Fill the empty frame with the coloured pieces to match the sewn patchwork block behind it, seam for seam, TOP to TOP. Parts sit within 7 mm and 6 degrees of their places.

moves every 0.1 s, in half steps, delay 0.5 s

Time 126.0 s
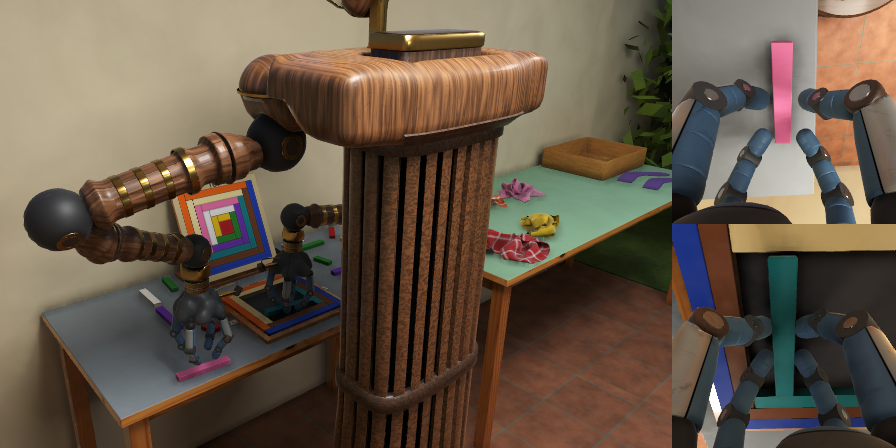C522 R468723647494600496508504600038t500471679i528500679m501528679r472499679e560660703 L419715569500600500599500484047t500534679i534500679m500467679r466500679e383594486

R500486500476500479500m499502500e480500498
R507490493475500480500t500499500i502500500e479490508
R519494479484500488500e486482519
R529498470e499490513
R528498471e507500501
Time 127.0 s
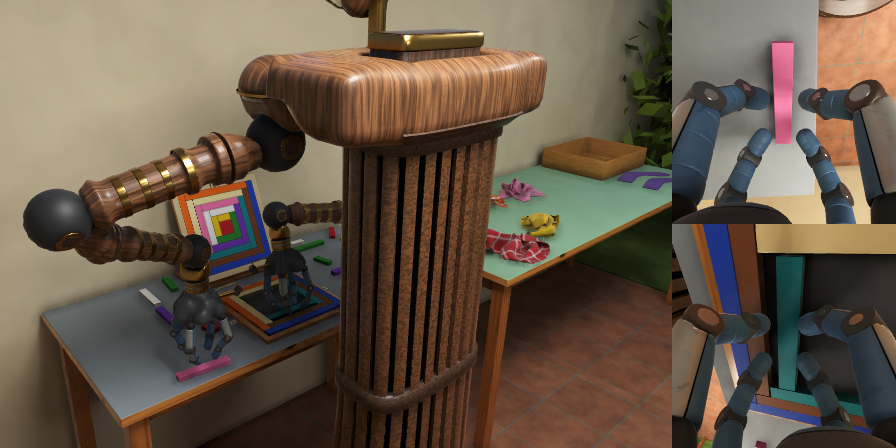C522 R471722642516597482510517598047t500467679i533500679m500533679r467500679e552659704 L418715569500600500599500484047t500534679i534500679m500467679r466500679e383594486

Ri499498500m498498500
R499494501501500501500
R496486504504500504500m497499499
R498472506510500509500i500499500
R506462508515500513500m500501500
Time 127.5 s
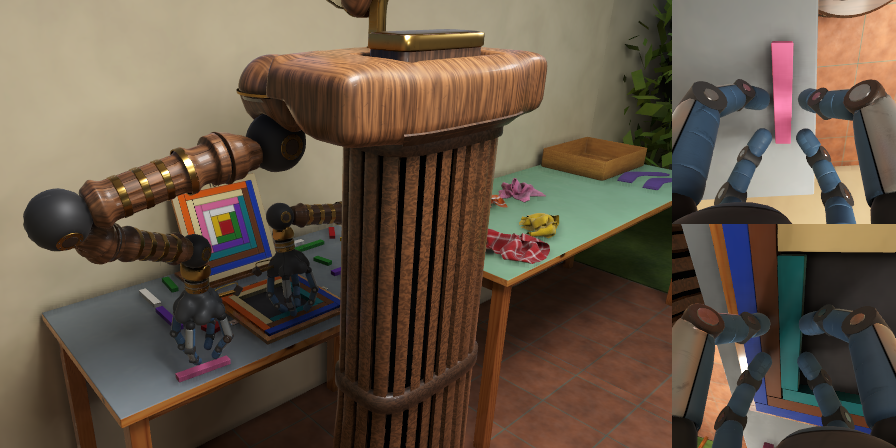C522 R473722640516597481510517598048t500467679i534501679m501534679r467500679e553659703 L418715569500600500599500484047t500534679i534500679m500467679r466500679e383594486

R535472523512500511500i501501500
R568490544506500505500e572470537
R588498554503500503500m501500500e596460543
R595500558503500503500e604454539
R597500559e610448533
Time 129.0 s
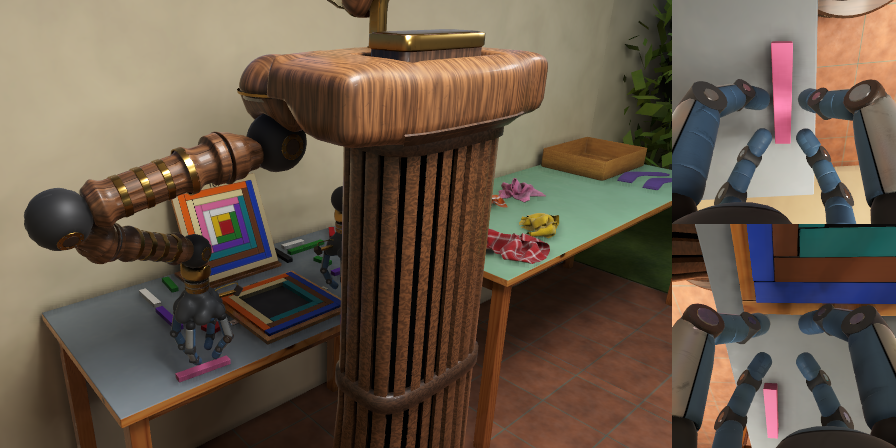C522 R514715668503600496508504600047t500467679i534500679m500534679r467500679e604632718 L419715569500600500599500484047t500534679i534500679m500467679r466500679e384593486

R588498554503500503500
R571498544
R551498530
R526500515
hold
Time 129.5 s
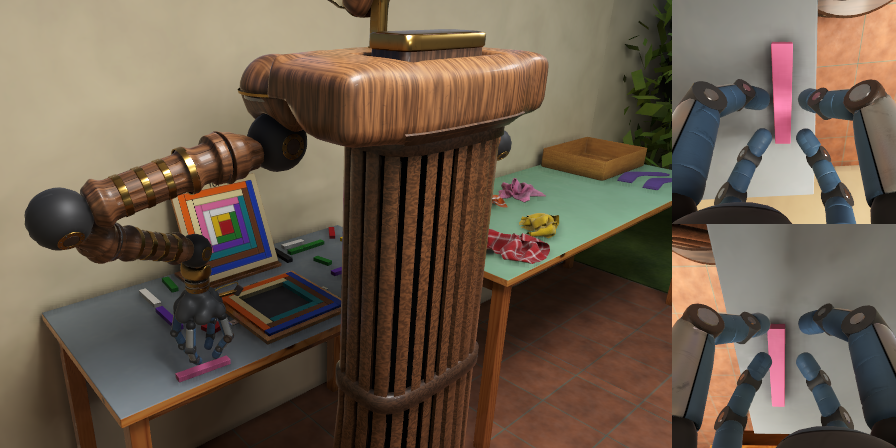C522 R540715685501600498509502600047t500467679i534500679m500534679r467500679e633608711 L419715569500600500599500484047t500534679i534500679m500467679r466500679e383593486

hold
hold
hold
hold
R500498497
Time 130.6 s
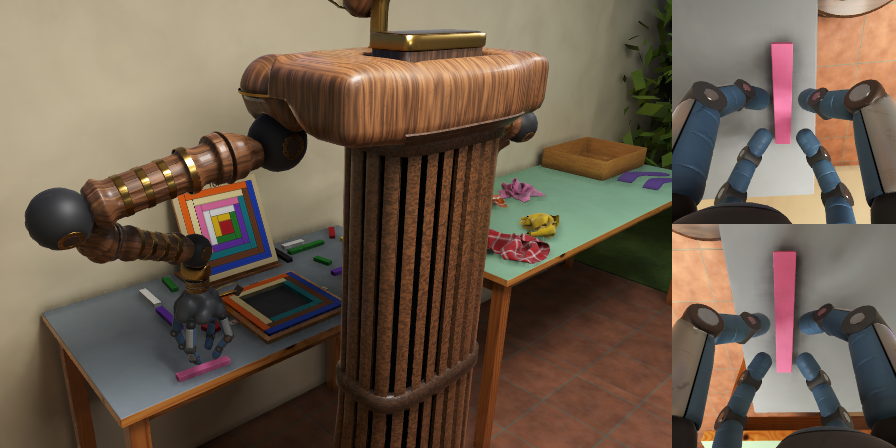C522 R556715695500600500509500600047t500467679i534500679m500534679r467500679e646593704 L419715569500600500599500484047t500534679i534500679m500467679r466500679e383593486

R500546497e490534502
R501552499e490538499
R500542500t500502500i497500500m500497500r503500500e493532496
R501526499t500505500i495500500m500495500r505500500e494520498
Ri495500500m500495500r505500500e499508499
R503502497t500501500i499500500m500499500r501500500
Rt500503499i495500498m500495498r505500498
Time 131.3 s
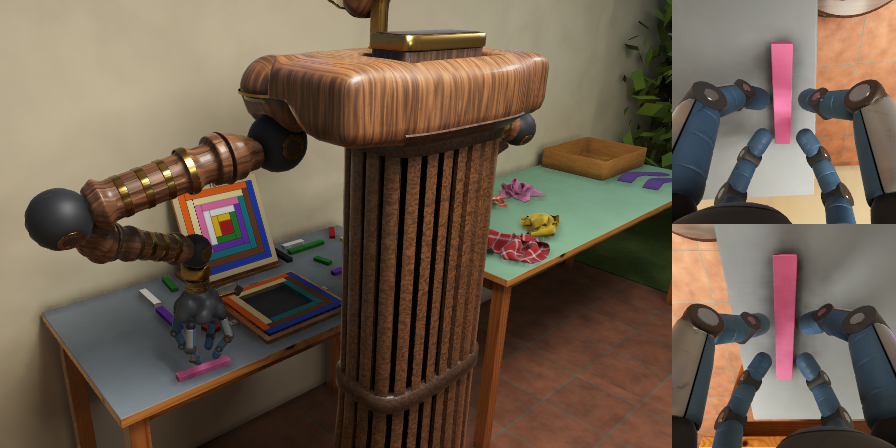C522 R556720695500600500509500600047t500467679i534500679m500534679r467500679e645597704 L419715569500600500599500484047t500534679i534500679m500467679r466500679e383594486

Rt500503498i494500497m500494497r506500497
R501502499
hold
R500492500i497498499m499497499
R500480500m498497499r504502499
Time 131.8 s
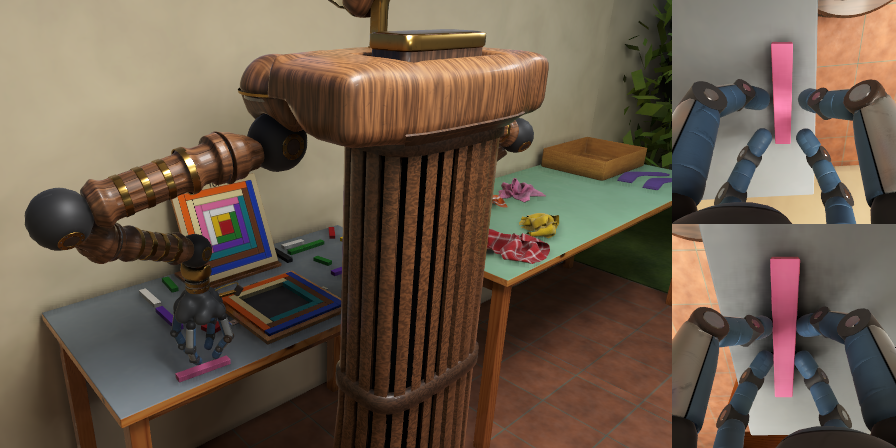C522 R556726695500600500509500600039t500471679i530500679m500530679r471500679e644601703 L419715569500600500599500484047t500534679i534500679m500467679r466500679e383594486

R501466499
R498456496501498501500
R472456486501488501500e478482528
R442462475500478500500
R417476467499470499500
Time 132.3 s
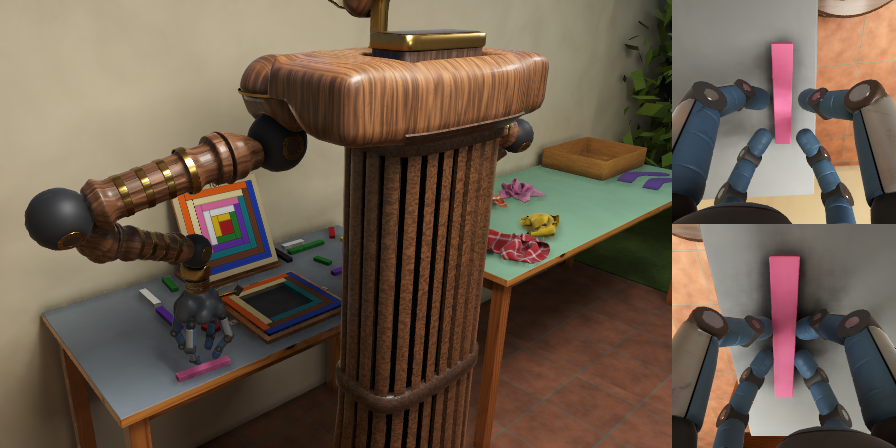C522 R556726695500600499509501600036t500472678i528501677m501527677r473499677e644601703 L419715569500600500599500484047t500534679i534500679m500467679r466500679e383594486

R406490462500464500500
R406498462500462500500e387546570
R410500463500462500500e383540565
R414502464500462500500e384536555
R417502464501462501500i497497499m497496499e387532546
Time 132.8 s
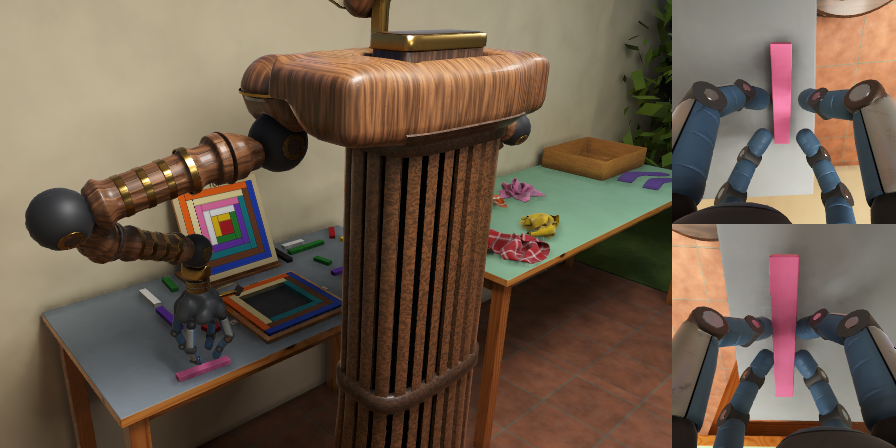C522 R550716692499600500500500600036t500472678i528501678m501527678r473499678e640597709 L419715569500600500599500484047t500534679i534500679m500467679r466500679e383594486

R420502466500462503500e386524538
R423502466499462501500
R423500469500462500500
R423500466500464500500
R423502466500464503500
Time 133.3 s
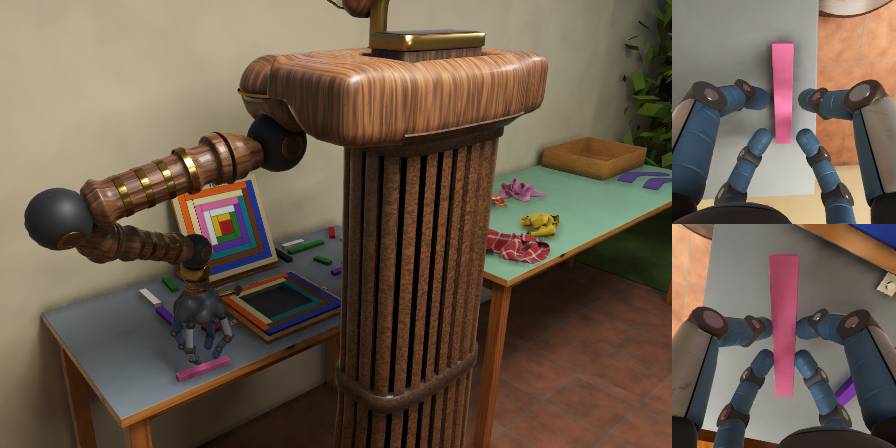C522 R525715682500600500466500594036t500472678i528501678m501527678r473499678e611608727 L419715569500600500599500484047t500534679i534500679m500467679r466500679e383593486

R423502466500462503500e389504511
R423502469499462501500
R420500469500462500500i497496499r504503498
R419500468500462503500
R419502465500462503500e393494488
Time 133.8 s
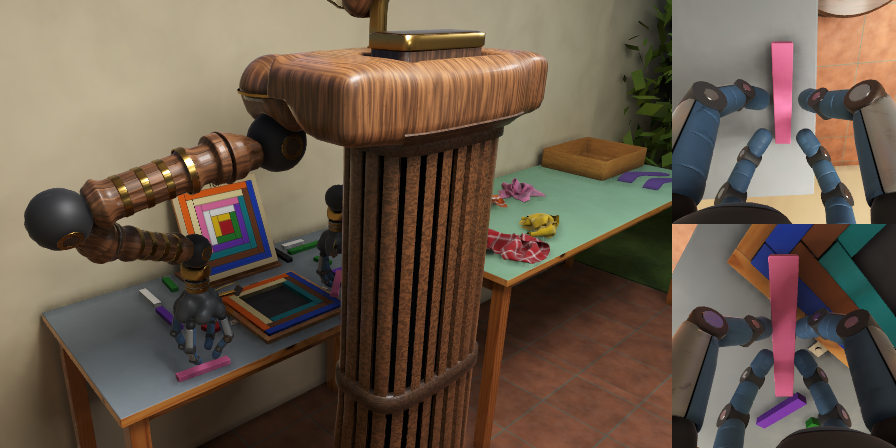C522 R503716673501600500435500576036t500472678i528500678m501527678r473499678e580614735 L419715569500600500599500484047t500534679i534500679m500467679r466500679e383594486

R416502465499464501500
R411500464500464500500
R408502461501462501500
R408502461500464503500e399492466
R426500469499474501500e420490469
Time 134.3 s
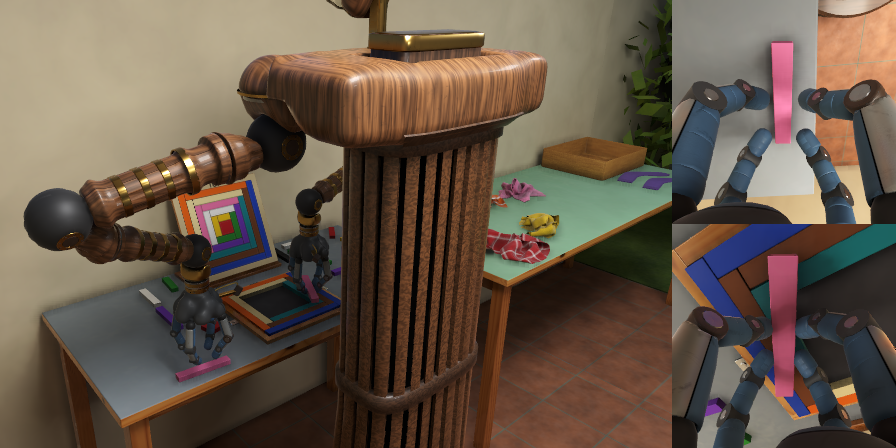C522 R480717665500600500412500548036t500472678i528500678m501527678r473499678e550615735 L419715569500600500599500484047t500534679i534500679m500467679r466500679e383594486

R448498480499484501500i497497499m496497498
R477498490500492503500
hold
R504498501
hold
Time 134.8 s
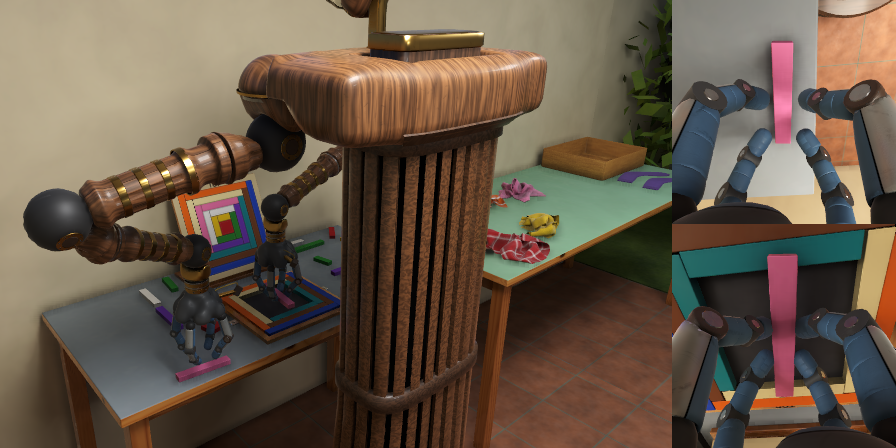C522 R455718654500600500401500515036t500472678i528500678m501527678r473499678e520613728 L419715569500600500599500484047t500534679i534500679m500467679r466500679e383594486

hold
hold
hold
R504500501
hold
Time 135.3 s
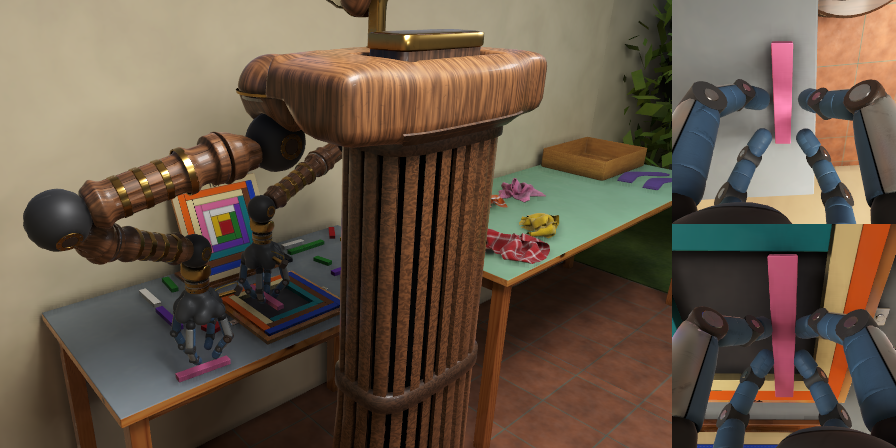C522 R448718652500600500400500507036t500472678i528500678m501527678r473499678e514613725 L419715569500600500599500484047t500534679i534500679m500467679r466500679e384594486

hold
hold
R500504500505502507500 L503508500
R500510500511502512500 L503516500
R503518500512502511500 L503518500
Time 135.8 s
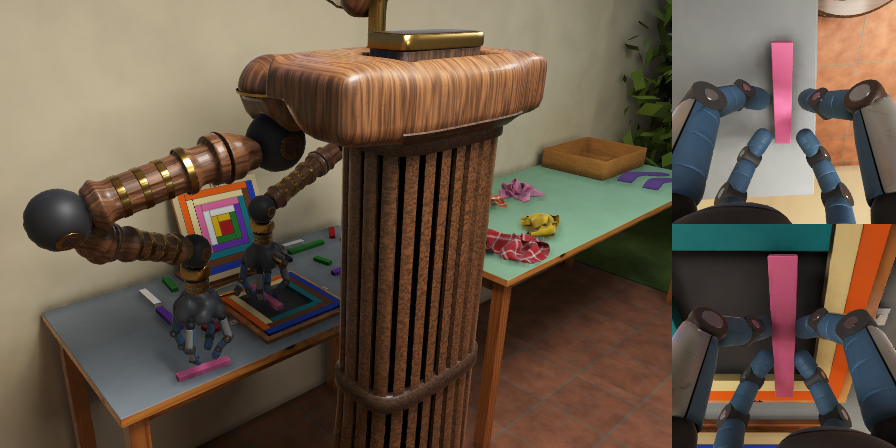C522 R448718652500600500400500507036t500472678i528500678m501527678r473499678e514613725 L419715569500600500599500484047t500534679i534500679m500467679r466500679e384594486

R503520500509500508500 L503516500
R505516497 L503516500
R508508494i498498499m497498499r503502499 L503516500
R507506495497500497500t500501500i499499500m499499500r501501500 L503512500e510520495
R504508498491500492500t500499500i501500500m500501500r499500500e499498501 L503510500e512522492
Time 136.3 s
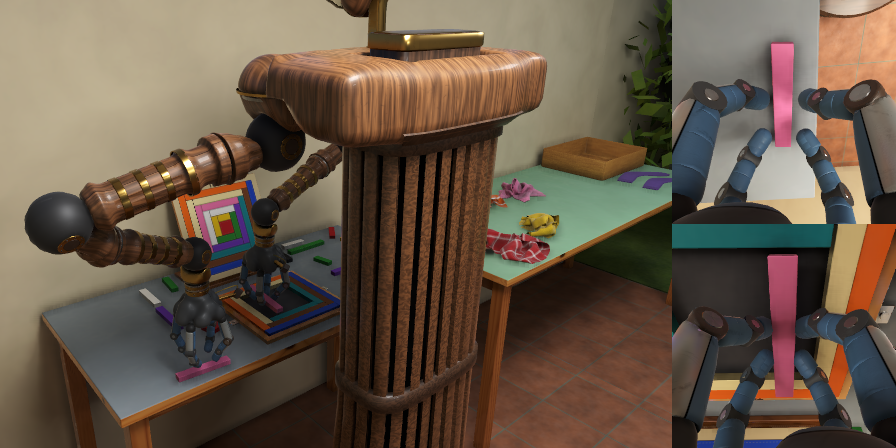C522 R448720652494600505400494508036t500472678i528500678m501527678r473499678e514614725 L419718569500600500599500484047t500534679i534500679m500467679r466500679e384595486

R501512501488500489500t500498500i502500500m500501500r499500500e500498500 L503510500e510518495
R500510503488500489500t500498500i502499500m500502500r498500500e503502500 L501508501e508516497
R499506501t500498500i502499500e503502500 L503508500e508516497
R500498503496502502500e506500502 L503508500e508514497
R503490503491500510500m500501500r498501500 L501506499e508512497
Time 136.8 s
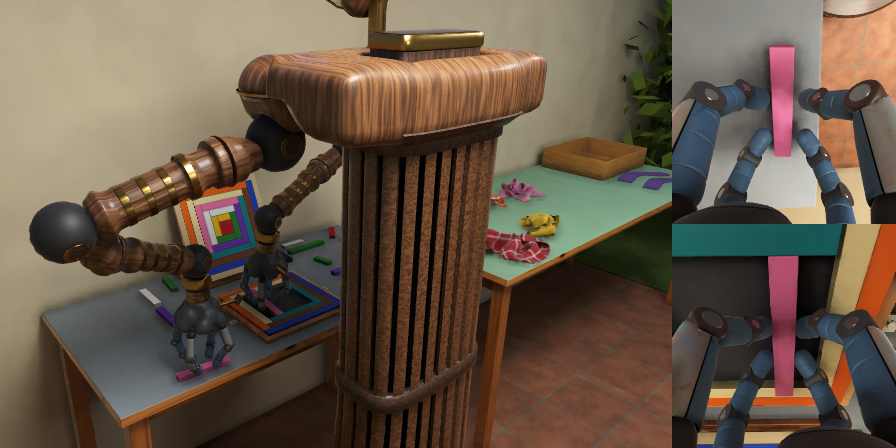C522 R448723651494600506401493508037t500471678i528500678m501528678r473499678e514617723 L419722569500600500599500484047t500534679i534500679m500467679r466500679e385599485

R506484502483500519500 L503504500e507512498
R503484500480500525500i502500500m499502500r498501500 L504504501e504510498
R497488495482500524500t500499500r498500500 L503504500e503506500
R483494483487500515500t500499501r498500501 Le503504500
R471498472 L501502499t500497500i497500500m500502500r503500500
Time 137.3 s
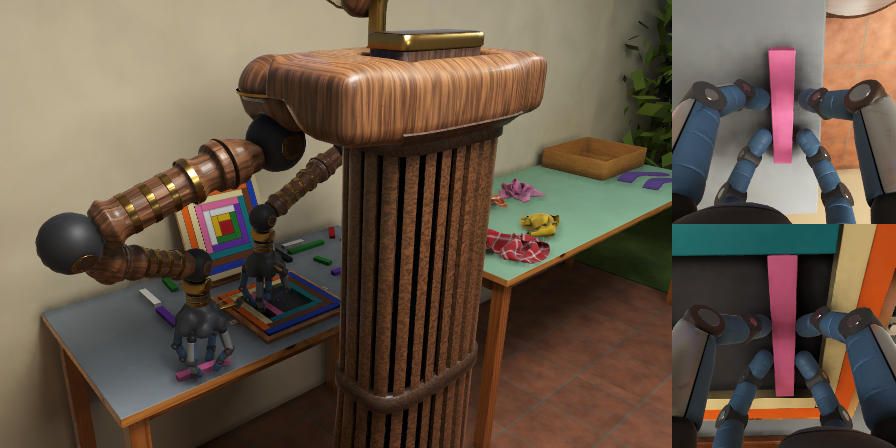C522 R448725652498600498400498508042t500469678i530500678m501530678r471499678e514616724 L419725569500600500599500484047t500534679i534500679m500467679r466500679e388604483

R473500473 L500504500t500495500i494500500m500505500r505500500
R482500484 L500504500t500495500
R494498495 Lt500498500i498499500m500501500r501500500
Rt500501499 Lt500497498i495499497m500504498r504500498
Rr500502499 Lt500496498i494500497m500505497r506500497
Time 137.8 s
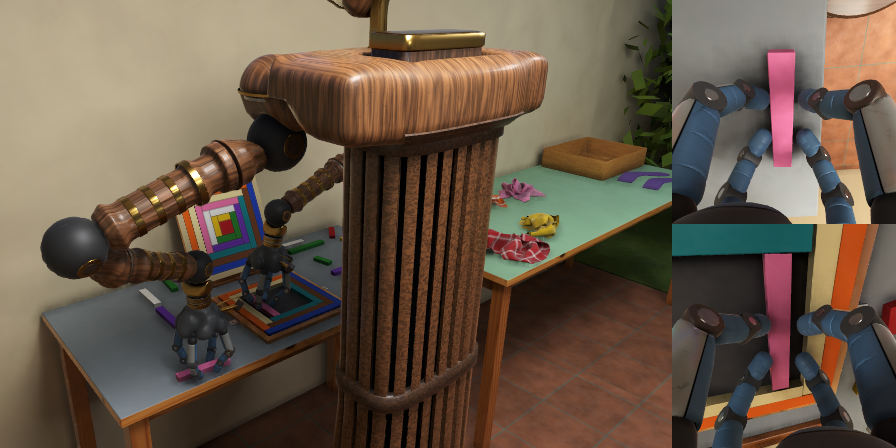C522 R445722649481597484402483510045t500467678i532500678m500532678r468499678e530619729 L419726569500600500599500484047t500534679i534500679m500467679r466500679e390606482

Rt500502499 Lm500506498r506500498
L501500499m499504499r504499499
R506494500501500499500t500503499r501502500 L501492499i496502499
R510486504504500496500t500502499i501500500m500501500r501502500 L501482499
R509470505509500490500 L503466500
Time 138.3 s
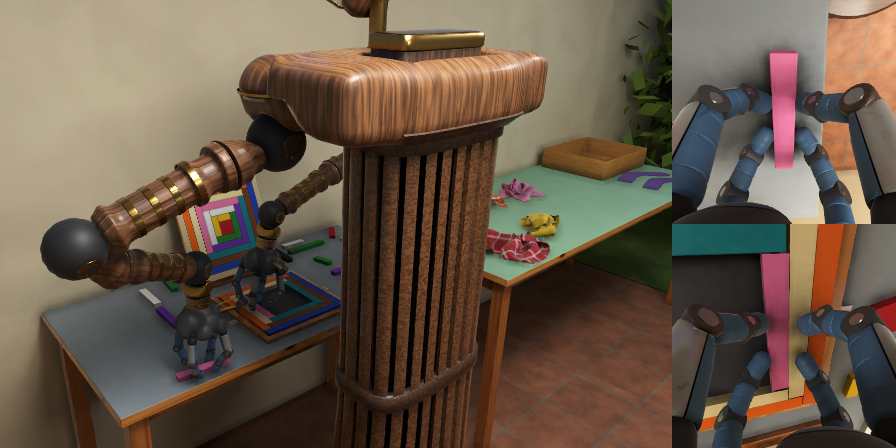C522 R442722646482597484402483510046t500466679i532500678m500532678r467498679e526621727 L419727569500600500599500484037t500528678i528499678m500471678r471500678e390606482

R510460509513498485500t500499500r499500500 L506456505r503498499
R530470529512488489500t500498501m500501501e482452514 L513454528i496503499
R553490555508474497500i501500501e526450531 L522460557500498500500
R565498568506466500500e549450538 L530476583
R565500568504466501500e550450534 L536490598499498501500
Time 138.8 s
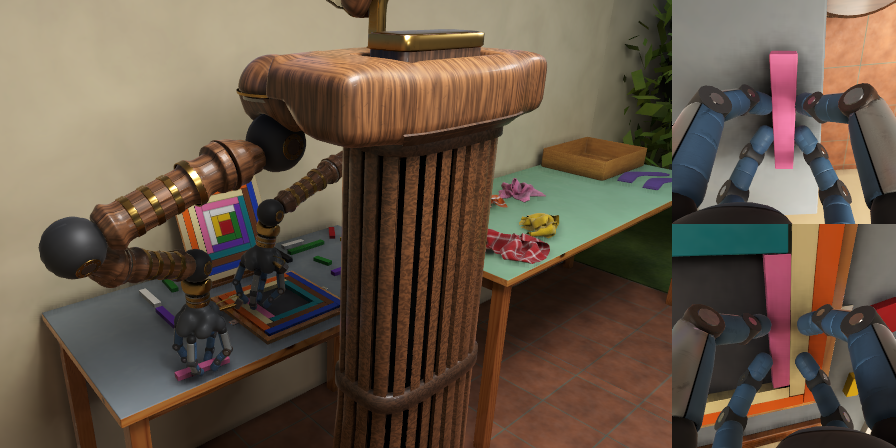C522 R443720647484598486402485509044t500468678i533500678m500532678r467501678e525620727 L418724569500600500599500484036t500528678i528499678m501473678r473501678e390605482

R559500563506464500500 L537498600499498501500
R557498559506464500500 L536502598500498500500
R556498555504464498500 L536504598501498501500
R554498554504464498500e534448519 L537502600501496501500
R553498555504464498500e526444515 L537502600i496504498m497503499r503497499
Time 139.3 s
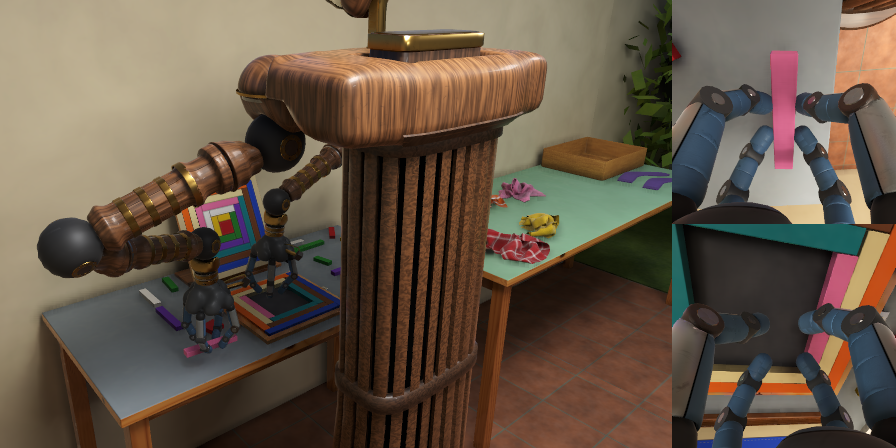C522 R454715659491599493401490489048t500466679i534500679m500533679r466501678e526608732 L423715583500600500599500485036t500528678i528500679m501473678r473501678e385608490

R551498557504464498500e528446514 L537502600500498500500
R551500554504464498500e529450512 L537502600
R551500551504466498500 L536502599501498501500
R551498551504466498500e549474508 L536500599e520538604
R550498552504464498500e560486508 L536502598503496500500e523532603
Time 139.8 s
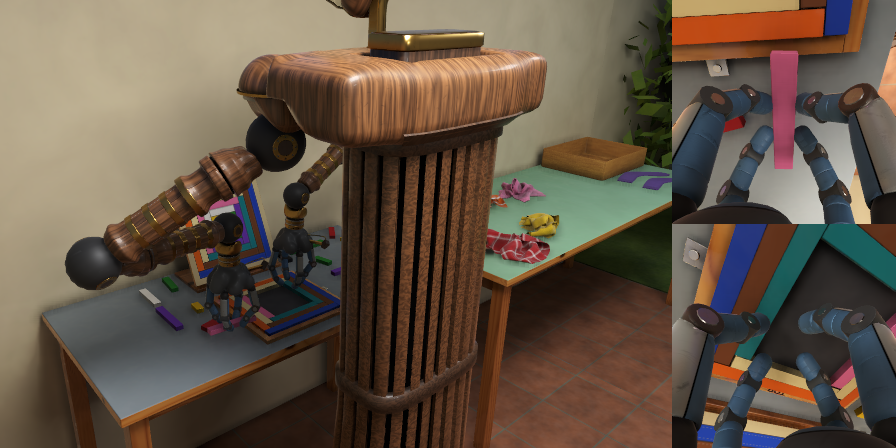C522 R469715675493600495411492455048t500466679i534500679m500533679r466501678e538594740 L432716610500600500599500488036t500528678i528500679m501473678r473501678e381630518

R551500554504464498500e567494506 L536502598e526526603
R551500554504464498500e575504503 L534502600e530522602
R553498552504464498500e575500500 L533502599501498501500e531516597
R553498555504464498500e571494499 L532502593e531510592
R554498556504464498500e575500494 L524500572504498501500e524504569
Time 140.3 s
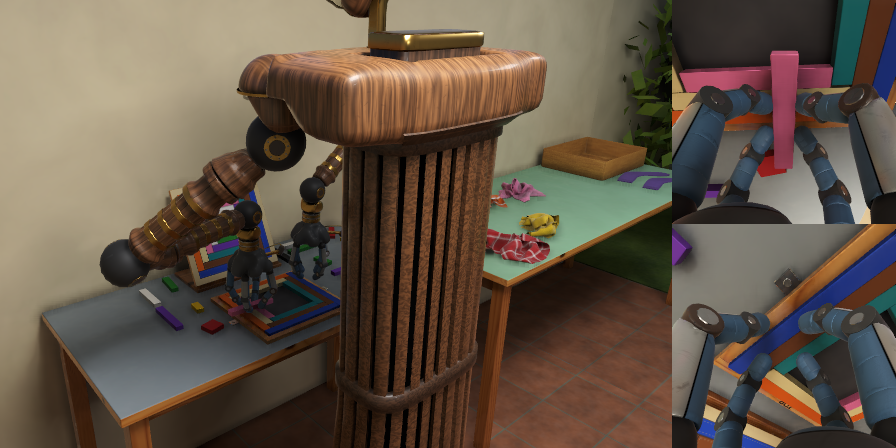C522 R482715690496600496431494428048t500466679i534500679m500533679r466501678e549582743 L442716638500600499599500490036t500528678i528500678m501472678r473500678e385644548

R556500558503464497500e580504491 L516500549e515500546
R559498560503464497500e580502488 L506498524
R560498562504466498500e574498486
R548498551503474500500e561504485
R535498536501482499500e547514486
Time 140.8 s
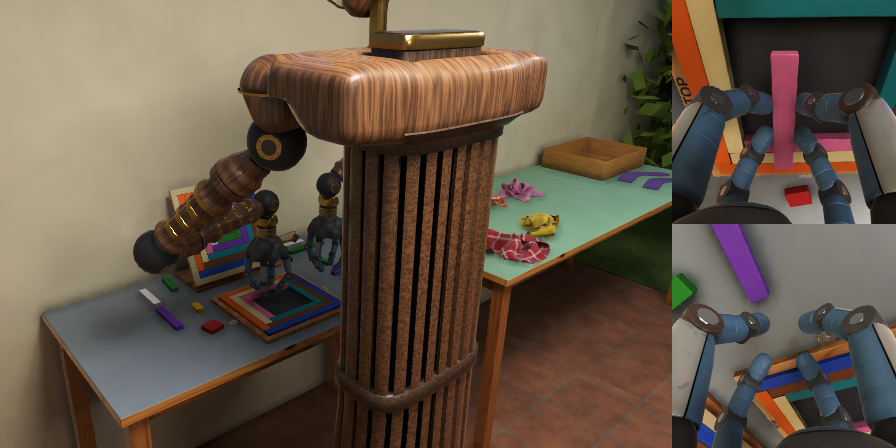C522 R497715706498600498460498409048t500466679i534500679m500533679r466501678e569581744 L451718664500600498600499492036t500528678i528500678m501472678r473500678e393649576

R518498519501490499500e526512491
Re504504498
hold
hold
Lm496503498r504497498
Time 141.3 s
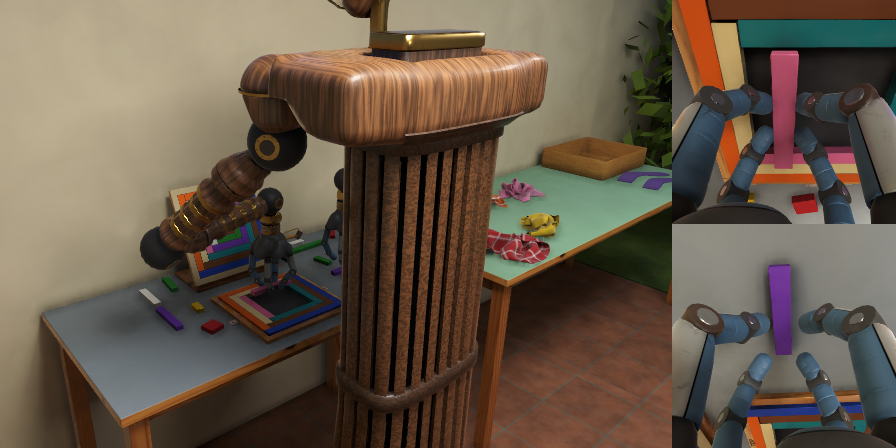C522 R511715721499600500488500401048t500466679i534500679m500533679r466501678e591581740 L452718669500600500600500492036t500528678i528500678m501472678r473500678e395649582

hold
R500498494
L498498496
L498498496
hold
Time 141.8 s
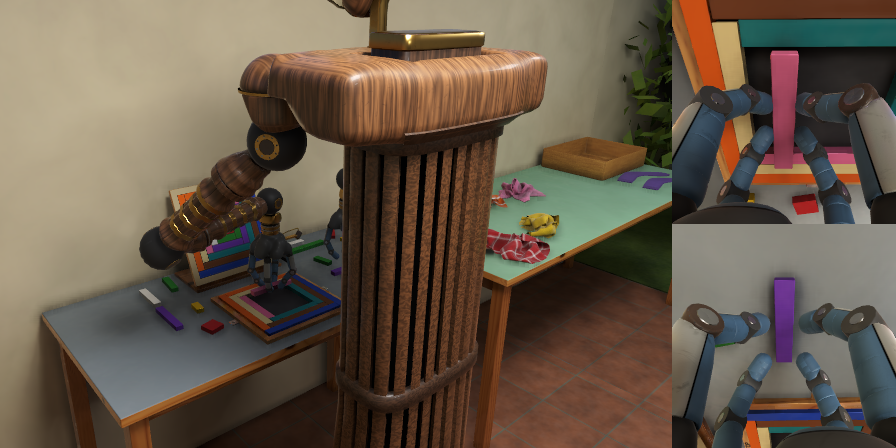C522 R513715723500600500491500400048t500466679i534500679m500533679r466501678e594582739 L452718669500600500600500492036t500528678i528500678m501472678r473500678e395649582

hold
L500506497507500493500
L498514496512498487500
L498518493511498488500
L498516493508500491500
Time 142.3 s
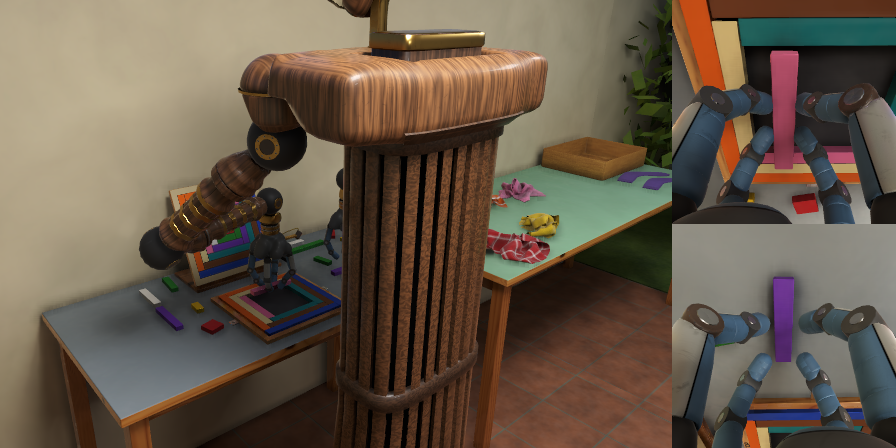C522 R513715723500600500491500400048t500466679i534500679m500533679r466501678e594582739 L452717669500600500600500492036t500528678i527500678m500473678r473500678e395649582

L497510495
L493506493t500498499i497502499m497502499r503498499
L496508496496500504500t500499500i499501500m499501500r501499500
L500510497495500509500t500501500i501500500m500499500r499500500
L501514499492500512500t500501500i501500500r498499500
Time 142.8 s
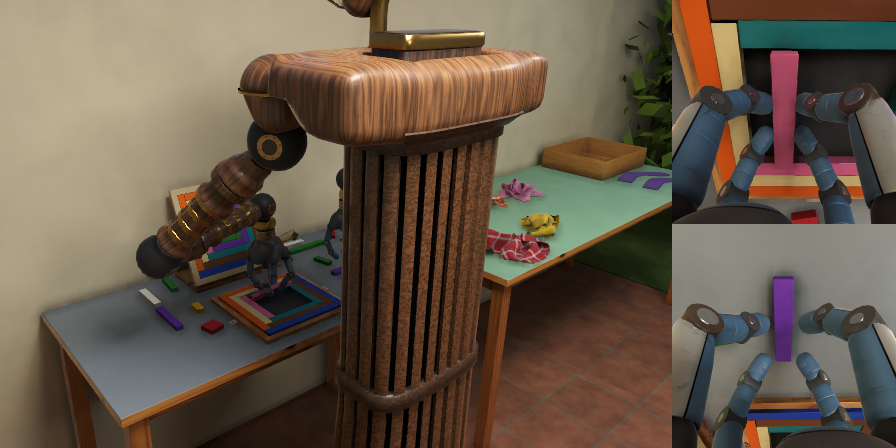C522 R513715722500600500491500400048t500466679i534500679m500533679r466501678e594582739 L452721669508599506599493493036t500528678i527500678m500472678r473500678e395652574

L503514500491500510500t500502500i502500500m500498500r498499500
L504506501493500507500t500502500i502500500m499497500r497499500
L503498500499500504500
L504490496509500511500t500502500i502501500e496496502
L504484496521500519500m500501500e491494495
